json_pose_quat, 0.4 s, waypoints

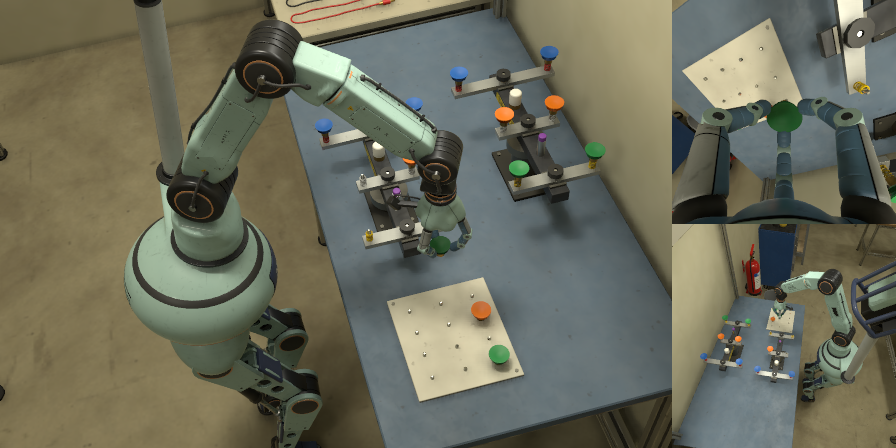R 411 -196 193, 0 -1 -100, 81 59 -1, 35, tips 0 -25 146, 23 13 146, -22 13 147. Base. Camera 95 -1209 1597, 7 62 -78, 97 -23 -9
{"arm": {"position": [0.411, -0.196, 0.193], "rotation": [0.000, 0.455, 0.891, -0.005], "gripper": 0.035, "thumb": [0.000, -0.025, 0.146], "index": [0.023, 0.013, 0.146], "middle": [-0.022, 0.013, 0.147]}, "base": [0.000, 0.000, 0.000]}

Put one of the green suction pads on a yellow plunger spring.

{"arm": {"position": [0.451, -0.096, 0.194], "rotation": [-0.001, 0.368, 0.930, 0.000], "gripper": 0.021, "thumb": [0.000, -0.015, 0.142], "index": [0.008, 0.004, 0.140], "middle": [-0.007, 0.004, 0.140]}}
